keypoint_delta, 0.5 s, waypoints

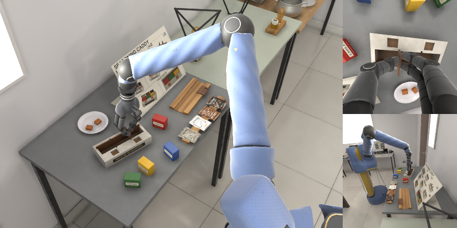R -191 1239 1094, -6 99 -12, -76 -12 -64, 0, tips 0 -12 176, 15 12 177, -15 10 178. Base. Camera 1333, 0 72 69, 100 0 0

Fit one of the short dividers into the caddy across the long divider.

R506505492488500508495501514t500511495i500492497m500492496
